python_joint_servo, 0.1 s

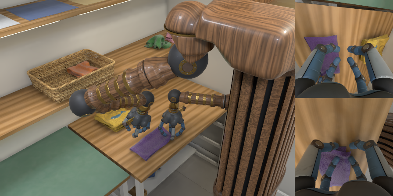R joints -70 -16 43 99 12 -85 -108, 459 -146 20, 4 4 -100, -71 70 0, 53, tips 0 -37 179, 37 0 178, 0 36 178, -37 1 178. L joints 36 64 -128 110 26 -70 -36, 553 74 138, 38 0 -93, 65 71 27, 40, tips 0 30 179, 30 0 179, 0 -30 179, -30 0 179. Torso joints 580. Base. Camera -402 918 1196, 59 -59 -55, -72 -69 -3
right.servo_j([-1.214, -0.271, 0.757, 1.732, 0.201, -1.478, -1.893])
right.gripper.move(0.053)
right.move_thumb(0.000, -0.037, 0.179)
right.move_index(0.037, 0.000, 0.178)
right.move_middle(0.000, 0.036, 0.178)
right.move_ring(-0.037, 0.001, 0.178)
left.servo_j([0.632, 1.121, -2.232, 1.914, 0.460, -1.223, -0.625])
left.gripper.move(0.040)
left.move_thumb(0.000, 0.030, 0.179)
left.move_index(0.030, 0.000, 0.179)
left.move_middle(0.000, -0.030, 0.179)
left.move_ring(-0.030, 0.000, 0.179)
torso.move(0.580)
base.move(0.000, 0.000, 0.000)

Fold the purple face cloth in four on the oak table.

right.servo_j([-1.214, -0.270, 0.758, 1.727, 0.199, -1.476, -1.892])
right.gripper.move(0.046)
right.move_thumb(0.000, -0.032, 0.179)
right.move_index(0.033, 0.000, 0.178)
right.move_middle(0.000, 0.032, 0.178)
right.move_ring(-0.034, 0.000, 0.179)
left.move_index(0.029, 0.000, 0.179)
